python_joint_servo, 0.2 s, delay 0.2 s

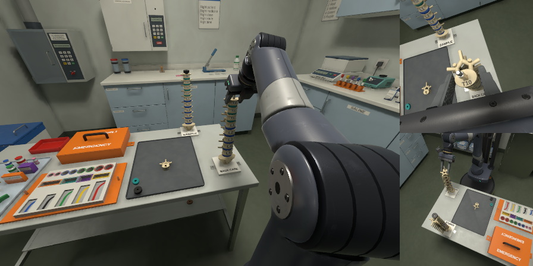R joints 18 10 57 12 75 -17, 543 -111 340, 64 0 -77, 0 -100 -1, 44. Torso joints 232. Base. Head -12 32. Camera 28 134 540, 83 -18 -53, -21 -98 0
arm.servo_j([0.318, 0.182, 0.996, 0.212, 1.303, -0.301])
arm.gripper.move(0.044)
torso.move(0.232)
base.move(0.000, 0.000, 0.000)
head.move(-0.217, 0.559)

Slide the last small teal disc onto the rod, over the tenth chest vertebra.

arm.servo_j([0.327, 0.151, 1.027, 0.217, 1.304, -0.310])
arm.gripper.move(0.051)
